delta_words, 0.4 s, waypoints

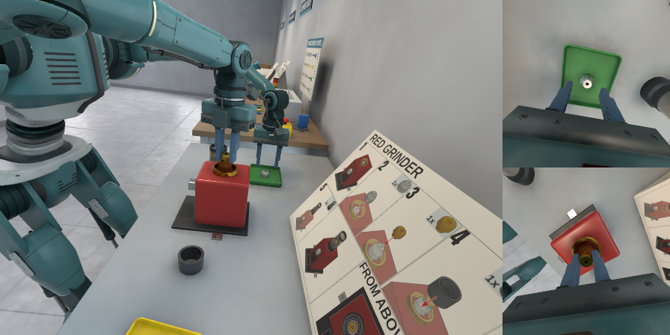R -33 236 548, 1 100 0, 93 -1 -37, 23. L 92 352 788, 1 100 0, -100 1 7, 50. Base. Camera 408, 5 43 90, 99 -11 0

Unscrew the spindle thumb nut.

R near 1 ccw 6 close 23 L right 0 B500500500
